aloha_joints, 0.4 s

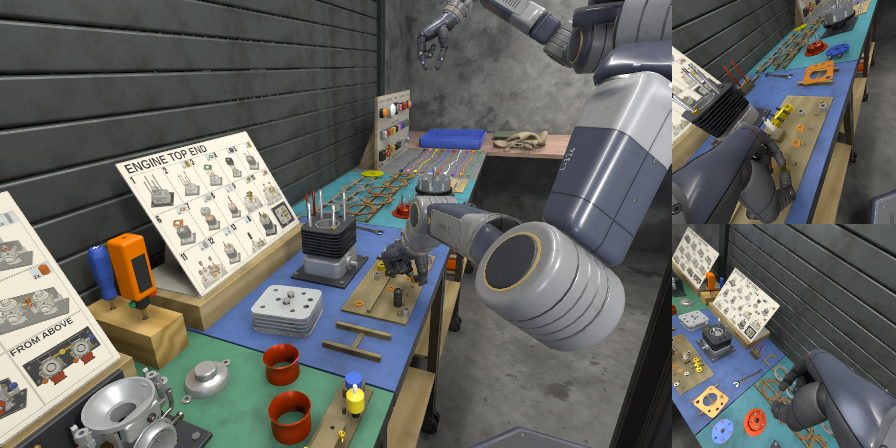R joints 80 95 -57 72 108 -93 -17, 457 -441 466, -6 16 -98, 94 34 0, 7, tips 15 31 124, 15 63 126, 7 44 74, -10 40 66, -21 39 60. L joints 55 42 -115 97 33 -41 24, 386 15 28, -11 -14 -98, -77 64 0, 1, tips 18 -35 106, 18 -57 108, 6 -44 65, -10 -41 57, -21 -41 52. Torso joints 675. Base. Camera 231 735 457, 39 -84 -37, -91 -41 -4
[0.957, 0.727, -2.000, 1.687, 0.574, -0.715, 0.427, 0.01, 0.018, -0.035, 0.106, 0.018, -0.057, 0.108, 0.006, -0.044, 0.065, -0.010, -0.041, 0.057, -0.021, -0.041, 0.052, 1.398, 1.654, -0.987, 1.255, 1.882, -1.615, -0.302, 0.08, 0.015, 0.031, 0.124, 0.015, 0.063, 0.126, 0.007, 0.044, 0.074, -0.010, 0.040, 0.066, -0.021, 0.039, 0.060, 0.675, 0.000, 0.000, 0.000]

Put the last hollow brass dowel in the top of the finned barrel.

[0.879, 0.820, -1.803, 1.899, 0.627, -0.971, 0.539, 0.00, 0.019, -0.042, 0.103, 0.020, -0.050, 0.104, 0.006, -0.045, 0.063, -0.010, -0.042, 0.057, -0.021, -0.041, 0.052, 1.396, 1.656, -0.987, 1.252, 1.883, -1.616, -0.302, 0.08, 0.015, 0.031, 0.125, 0.015, 0.062, 0.125, 0.007, 0.043, 0.074, -0.010, 0.041, 0.066, -0.021, 0.039, 0.060, 0.674, 0.000, 0.000, 0.000]
